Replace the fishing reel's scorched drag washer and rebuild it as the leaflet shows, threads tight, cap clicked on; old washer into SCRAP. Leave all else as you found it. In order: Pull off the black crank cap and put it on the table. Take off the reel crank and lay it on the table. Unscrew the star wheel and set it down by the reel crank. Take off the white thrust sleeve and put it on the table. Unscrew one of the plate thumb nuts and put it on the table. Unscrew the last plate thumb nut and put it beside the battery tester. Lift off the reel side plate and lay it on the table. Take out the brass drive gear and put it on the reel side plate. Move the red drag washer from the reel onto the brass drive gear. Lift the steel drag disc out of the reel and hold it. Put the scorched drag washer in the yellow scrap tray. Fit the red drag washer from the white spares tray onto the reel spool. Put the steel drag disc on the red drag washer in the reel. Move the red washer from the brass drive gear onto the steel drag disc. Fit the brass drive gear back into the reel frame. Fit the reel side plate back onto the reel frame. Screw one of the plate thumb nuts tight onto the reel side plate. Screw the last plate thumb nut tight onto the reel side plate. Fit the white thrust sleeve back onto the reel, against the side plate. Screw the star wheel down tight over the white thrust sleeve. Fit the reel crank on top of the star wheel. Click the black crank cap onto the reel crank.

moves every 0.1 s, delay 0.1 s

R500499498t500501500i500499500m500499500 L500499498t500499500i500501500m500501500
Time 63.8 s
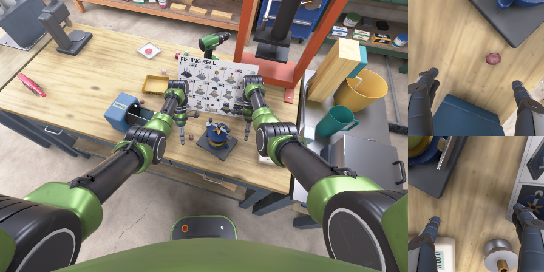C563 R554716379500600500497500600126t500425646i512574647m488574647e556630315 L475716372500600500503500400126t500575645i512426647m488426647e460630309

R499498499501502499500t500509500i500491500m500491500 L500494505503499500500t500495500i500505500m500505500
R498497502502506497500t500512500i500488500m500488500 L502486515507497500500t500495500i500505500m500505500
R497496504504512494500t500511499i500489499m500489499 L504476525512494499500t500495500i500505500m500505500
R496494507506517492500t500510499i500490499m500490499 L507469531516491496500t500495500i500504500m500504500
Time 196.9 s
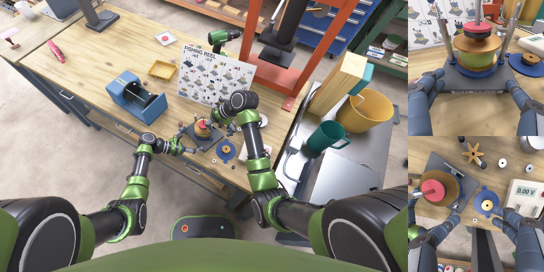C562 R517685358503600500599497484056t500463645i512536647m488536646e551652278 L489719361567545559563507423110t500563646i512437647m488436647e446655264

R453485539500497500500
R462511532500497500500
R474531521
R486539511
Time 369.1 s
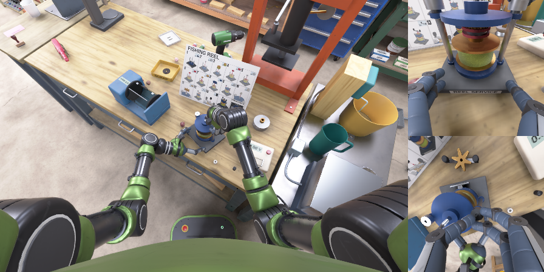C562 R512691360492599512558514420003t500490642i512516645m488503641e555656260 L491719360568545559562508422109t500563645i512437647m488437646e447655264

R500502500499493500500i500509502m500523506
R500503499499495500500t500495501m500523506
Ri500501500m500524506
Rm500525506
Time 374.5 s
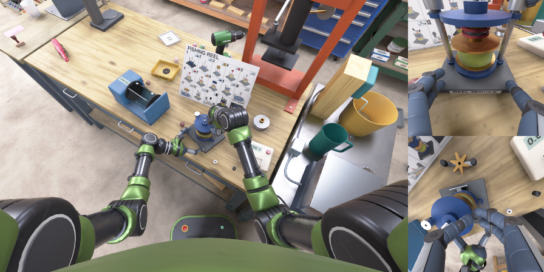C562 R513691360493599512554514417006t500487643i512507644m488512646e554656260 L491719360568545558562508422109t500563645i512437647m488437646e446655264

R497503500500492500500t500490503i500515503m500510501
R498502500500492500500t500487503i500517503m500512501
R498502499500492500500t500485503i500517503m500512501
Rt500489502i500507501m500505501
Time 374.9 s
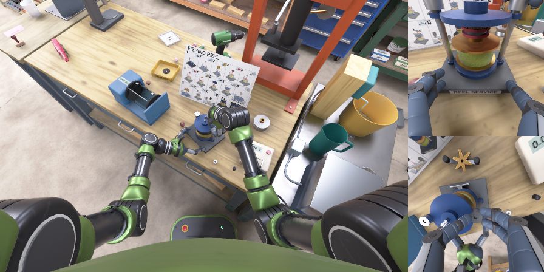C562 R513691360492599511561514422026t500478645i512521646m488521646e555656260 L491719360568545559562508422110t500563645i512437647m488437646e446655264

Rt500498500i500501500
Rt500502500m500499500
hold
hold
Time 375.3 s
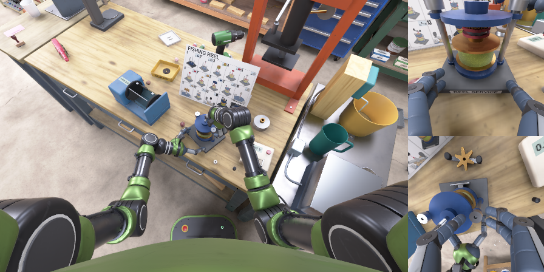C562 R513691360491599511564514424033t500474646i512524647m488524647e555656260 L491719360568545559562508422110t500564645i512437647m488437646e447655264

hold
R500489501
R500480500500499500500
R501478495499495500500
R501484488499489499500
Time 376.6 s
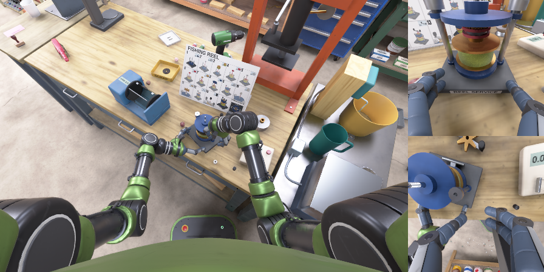C562 R515693345494600505592508461032t500475646i512524646m488524646e557657253 L491719360568545559562508422110t500564645i512437647m488437646e447655264

R502526475498473497500
R502528477498473497500
R502530479498474497500
R501531482498474497500
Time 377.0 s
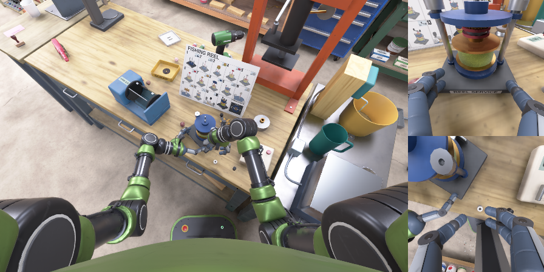C562 R516701337496600502599504489032t500475646i512524646m488524646e558657251 L491719360568545559562508422110t500564645i512437647m488437646e447655264

R501531486499476497500
R500529491499478497500
R500527495499483498500
R500523498499489499500
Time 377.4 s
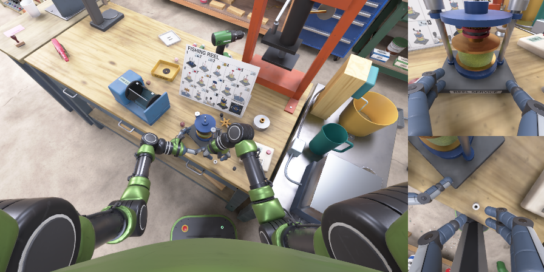C562 R516711332499600501599501515032t500475646i512524646m488524646e557657252 L491719360568545559562508422110t500564645i512437647m488437646e447655264

R500516499
hold
hold
hold
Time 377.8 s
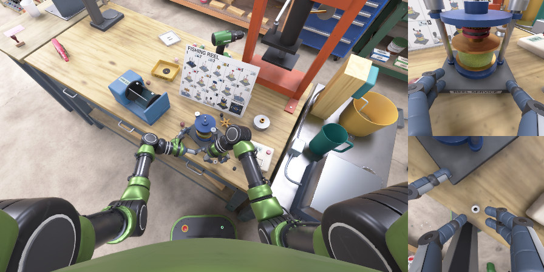C562 R516716332500600500598500521032t500475646i512524646m488524646e557657253 L491719360568545559562508422110t500564645i512437647m488437646e447655264

hold
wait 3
R499509500500500499500
R499517500
R500522500
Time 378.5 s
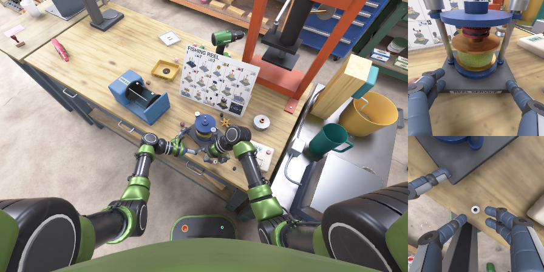C562 R516718332500600500598500521032t500475646i512524646m488524646e557657253 L491719360568545559562508422110t500563645i512437647m488437646e447655264

R500520500
R500514500
hold
hold
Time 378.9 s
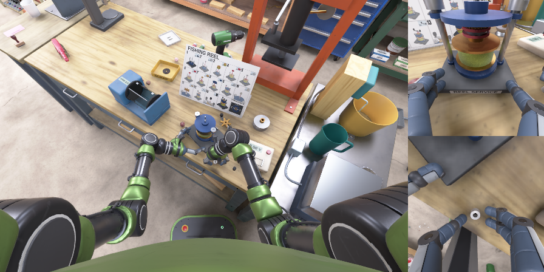C562 R516723332500600500598500521032t500475646i512524646m488524646e557657253 L491719360568545559562508422110t500563645i512437647m488437646e447655264

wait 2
R500502500t500506500i500492500m500492500
Ri500489500m500490500
Rt500506500i500495500m500495500
Rt500506500i500495500m500495500
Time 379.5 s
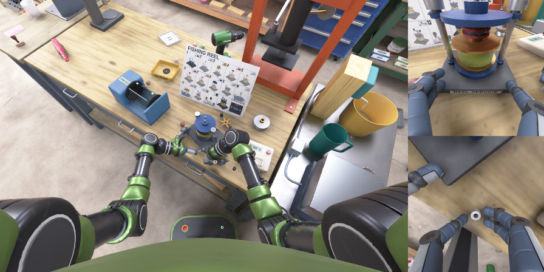C562 R516723332500600500598500521023t500479646i512518647m488518647e557657254 L491719360568545559562508422110t500563645i512437647m488437646e447655264

Rt500502500i500499500m500499500
R500501500t500505498i500496499m500497499
R500495500t500508497i500494498m500494498
R500485501t500509497i500493498m500493498
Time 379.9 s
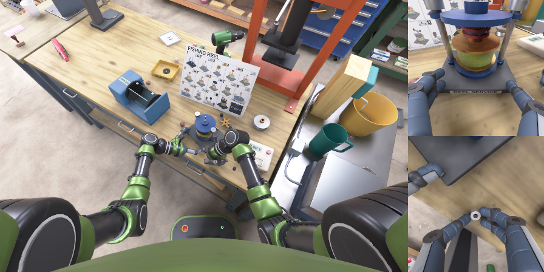C562 R516723332500600500598500521012t500485645i512513646m488513646e557657253 L491719360568545559562508422110t500563645i512437647m488437646e447655264

R499468504
R497453509500501501500i500493497
R494442518500502501500i500491497m500498499
R491436526500503501500
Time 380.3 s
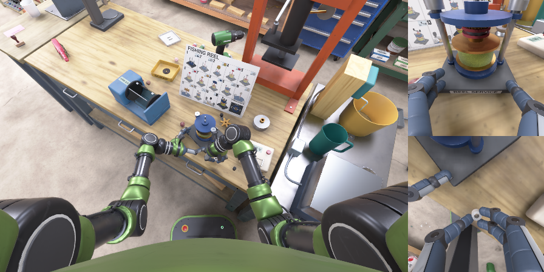C562 R516711334500600500598500521007t500487644i512514646m488508644e557657255 L491719360568545559562508422110t500563645i512437647m488437646e446655264

R489436535499503501500m500499500
R487438542499503501500
R485441548499503502500
R484444551
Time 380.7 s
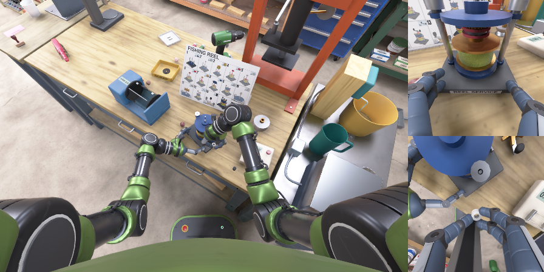C562 R512691346498600500598502517007t500487644i512514646m488507644e553655268 L491719360568545559562508422110t500563645i512437647m488437646e447655264

R483447553500503502500
R483450553500503501500t500503499
R484458549500503501500i500492497m500501500
R486467542
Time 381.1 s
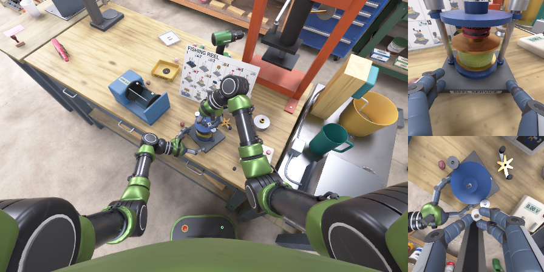C562 R506675362497600500599503514007t500486644i512513646m488507644e548649286 L491719360568545559562508422110t500564645i512437647m488437646e447655263

R490484529t500503499
R494498518
R497505508t500504499
Rm500499500
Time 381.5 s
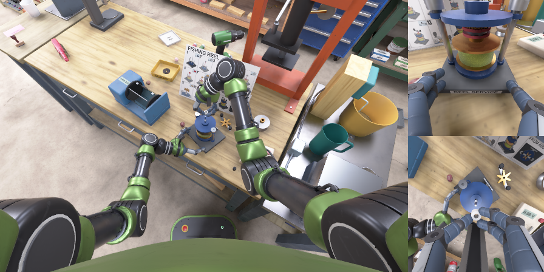C562 R504672369496600499599504514008t500486644i512513646m488508644e546645294 L491719360568545559562508422110t500564645i512437647m488438646e447655263

hold
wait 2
Rt500503499i500494498m500501501
Rt500502499m500502501
hold
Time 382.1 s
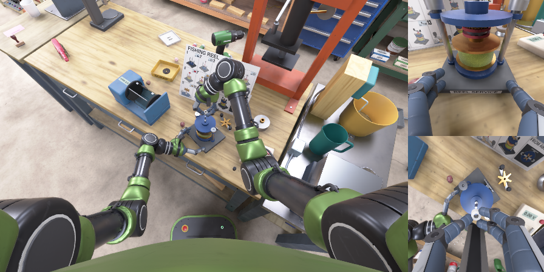C562 R504673369496600500599504514008t500486645i512513646m488508645e546645294 L491719360568545559562508422110t500564645i512437647m488438646e447655263

Rt500502500i500495499
Ri500495498
Rt500503499i500494498
Ri500495498
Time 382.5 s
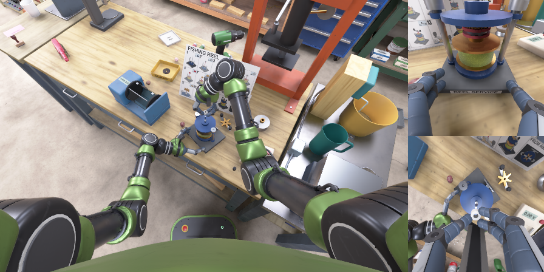C562 R504673369496600500599504514009t500485645i512513646m488509645e546645294 L491719360568545559562508422110t500564645i512437647m488438646e447655263

Rt500502499i500496499m500501500
R500501500t500501500m500502501
R499508500501500498500
R499515500503500496500t500502500
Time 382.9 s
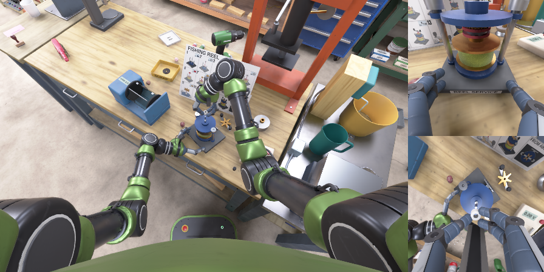C562 R504673369496600500599504514010t500485645i512513647m488510646e546645294 L491719360568545559562508422110t500564645i512437647m488438646e447655263

R499518500503500496500
R499517500t500502499i500497499
R500516500i500498499
R500516500t500501499m500501500
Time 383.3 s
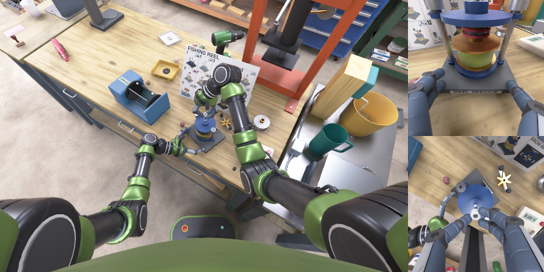C562 R504678369500600502599500514010t500485645i512513647m488510646e545646291 L491719360568545559562508422110t500564645i512437647m488438646e447655263

R500517500
R500518500t500501500
R500517500t500503499i500496499m500499500
R501517500t500505498i500495498m500497499
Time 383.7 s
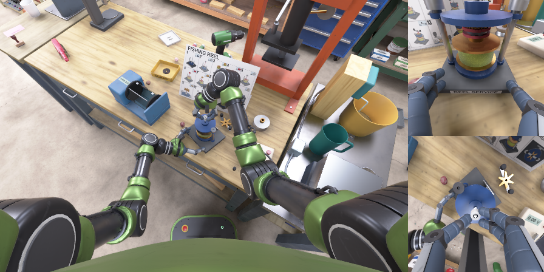C562 R504684369500600502599500514011t500484645i512513646m488511646e546647290 L491719360568545559562508422110t500564645i512437647m488438646e447655263

R501516500
R501516500t500504499m500499499
R499513500500500497500i500495499
R498509500501500495500
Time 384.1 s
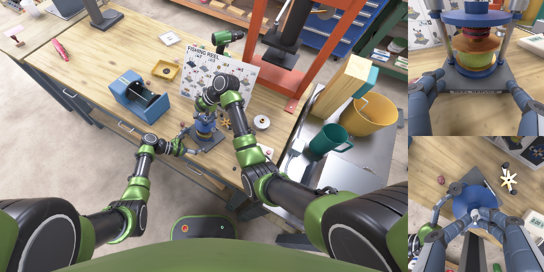C562 R504689370501600502599499514009t500485645i512512646m488509645e546647290 L491719360568545559562508422110t500564645i512437647m488438646e447655263

hold
hold
Rt500502500i500496499m500501501
Rt500501500
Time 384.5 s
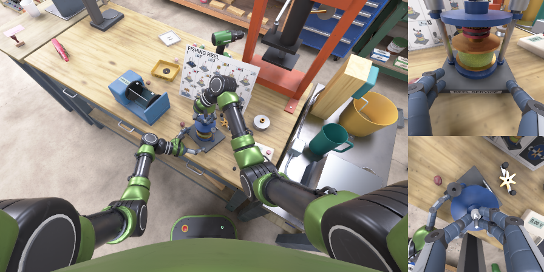C562 R504690370504600503599495514009t500486645i512513647m488509645e545647290 L491719360568545559562508422110t500564645i512437647m488438646e447655264

Ri500496498m500502501
Rt500499500i500497498
Rt500499500i500498499
Rt500501500i500499500m500499500
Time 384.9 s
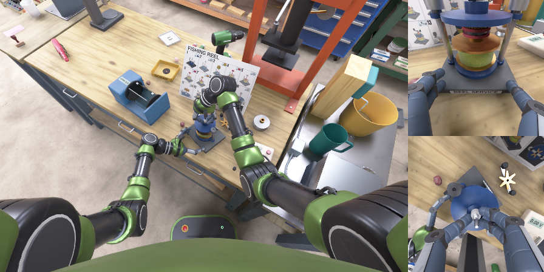C562 R503690370504600503599495514010t500485645i512513647m488511646e545647290 L491719360568545559562508422110t500564645i512437647m488438646e447655264

R500499500t500499500i500501501m500500499
R500493500t500498500i500502500m500502500
R500484500t500496500i500503500m500504500
R502469501500502500500t500496500i500504500m500505501
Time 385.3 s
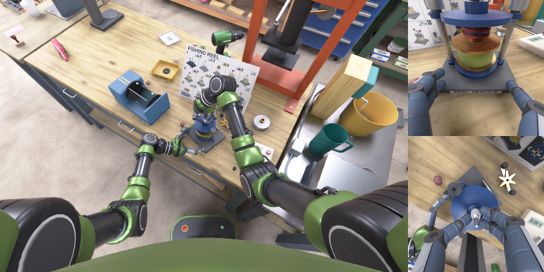C562 R504688369504600503599495514014t500483645i512515647m488512646e545647290 L491719360568545559562508422110t500564645i512437647m488438646e447655263

R506459504499504500500t500489500i500512499m500513500
R517465513499506500500t500482500i500519499m500521500
R530480521499507501500t500476500i500524499m500526500
R540504528499508501500i500519500m500521500
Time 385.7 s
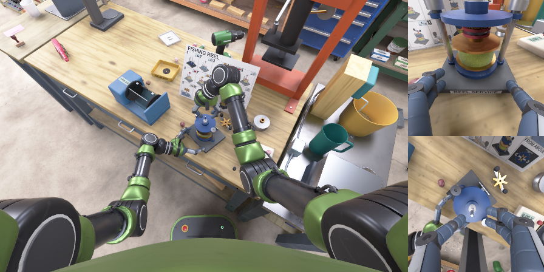C562 R508678373504600502600496509050t500465646i512533647m488532646e546645293 L491719360568545559562508422110t500564645i512437647m488438646e447655264

R545524532499509501500
R545540532499509501500
R543548530499509501500m500502500
R538554527500509501500
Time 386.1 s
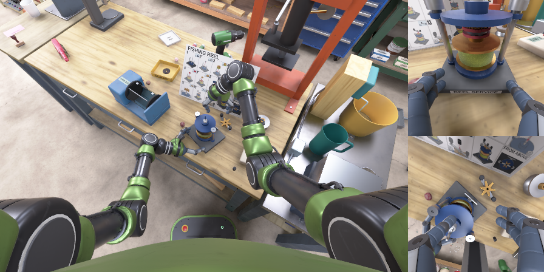C562 R519685381503600501600497500071t500455645i512544647m488544646e549644297 L491719360568545559562508422110t500564645i512437647m488438646e447655263

R533558523500509501500
R525559517500509501500
R517556512500508500500
R509547506
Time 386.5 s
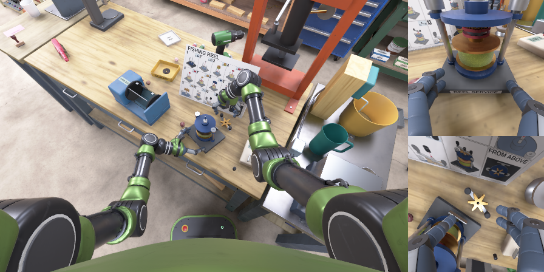C562 R530705389502600499599498490072t500455645i512544647m488544646e554641302 L491719360568545559562508422110t500564645i512437647m488438646e446655263

R504536503501503500500
R502522501501502500500
hold
hold
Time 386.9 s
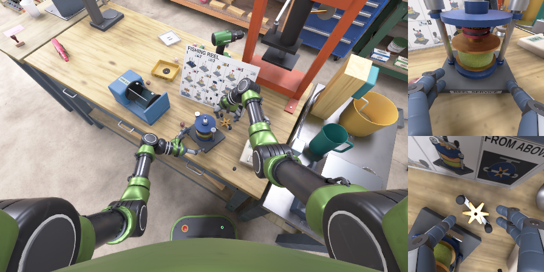C562 R531714390502600500599498486072t500455645i512544647m488544646e554640303 L491719360568545559562508422110t500564645i512437647m488438646e447655263

hold
hold
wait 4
R499509499
R498517499500499500500
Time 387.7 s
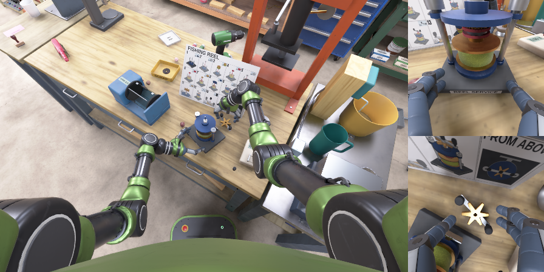C562 R531715389502600500599498486072t500455645i512544647m488544646e554640303 L491719360568545559562508422110t500564645i512437647m488437646e447655263

R498522499
R498520499
R499514499
hold
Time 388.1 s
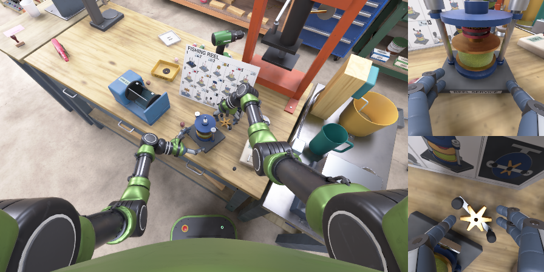C562 R531721389502600500599498487072t500455645i512544647m488544646e554639305 L491719360568545559562508422110t500564645i512437647m488438646e447655263

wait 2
R500500500
hold
Rt500504500i500496500m500495500
Rt500505500i500490500
R500501500t500505500i500495500m500495500
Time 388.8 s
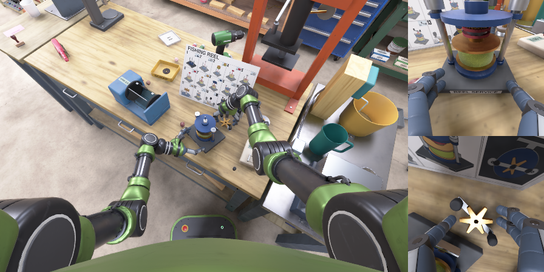C562 R531722389502600500599498487068t500457645i512542647m488542646e554639305 L491719360568545559562508422110t500564645i512437647m488437646e447655263

Rt500505500i500495500m500495500
Rt500505500i500497500m500495500
Rt500502500i500498500m500499500
R499499500t500506499i500495499m500496500
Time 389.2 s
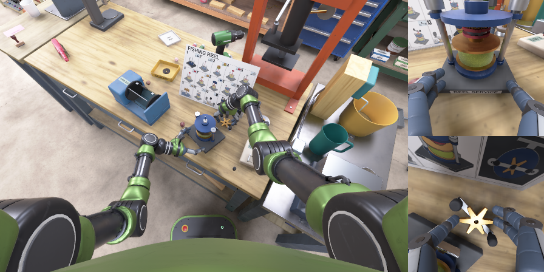C562 R531722389502600500599498487058t500462645i512536647m488537646e554639305 L491719360568545559562508422110t500564645i512437647m488437646e447655263

R499493500t500510498i500492498m500492499
R499485500t500513498i500491499m500489499
R498470499t500510498i500494499
R497457498t500510499i500495500m500488499
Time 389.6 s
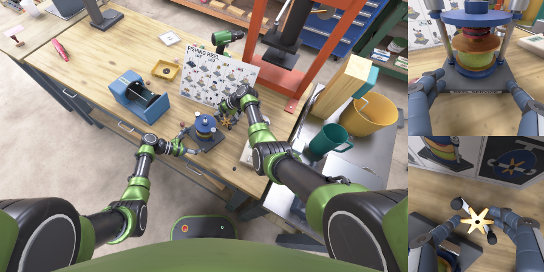C562 R531719389502600500599498487051t500466645i512529646m488538647e554640304 L491719360568545559562508422110t500564645i512437647m488438646e447655263

R492444495t500507500i500497500m500490499
R487437492t500504500i500499500m500492499
R480435488t500503500i500501500m500493499
R474436484t500502499m500494499
